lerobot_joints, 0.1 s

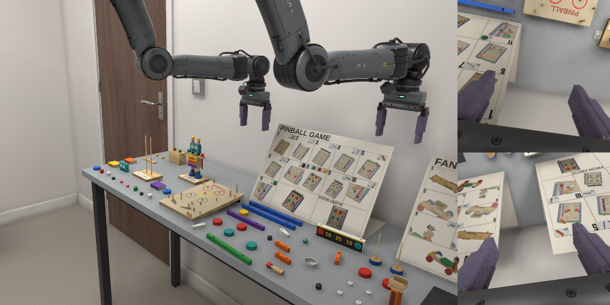R joints 21 6 16 77 -2 -99 -15, 538 -395 315, 0 0 -100, 0 100 0, 94. L joints 14 -5 -18 79 -1 -94 19, 495 92 265, 0 0 -100, 0 100 0, 94. Torso joints 756. Base. Camera -487 -748 536, 68 67 -28, 71 -71 3
{"right_j1.pos": 21.5, "right_j2.pos": 6.0, "right_j3.pos": 15.7, "right_j4.pos": 76.8, "right_j5.pos": -1.7, "right_j6.pos": -99.0, "right_j7.pos": -15.1, "right_grip.pos": 100, "left_j1.pos": 14.1, "left_j2.pos": -4.6, "left_j3.pos": -17.6, "left_j4.pos": 79.2, "left_j5.pos": -1.2, "left_j6.pos": -94.1, "left_j7.pos": 19.3, "left_grip.pos": 100, "t1.pos": 756.1, "forward.pos": 0.0, "left.pos": 0.0, "turn_left.pos": 0.0}

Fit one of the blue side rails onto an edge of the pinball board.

{"right_j1.pos": 21.4, "right_j2.pos": 5.8, "right_j3.pos": 15.5, "right_j4.pos": 76.8, "right_j5.pos": -1.6, "right_j6.pos": -99.0, "right_j7.pos": -14.9, "right_grip.pos": 100, "left_j1.pos": 14.0, "left_j2.pos": -4.5, "left_j3.pos": -17.4, "left_j4.pos": 79.4, "left_j5.pos": -1.2, "left_j6.pos": -94.1, "left_j7.pos": 19.2, "left_grip.pos": 100, "t1.pos": 756.0, "forward.pos": 0.0, "left.pos": 35.5, "turn_left.pos": 0.0}
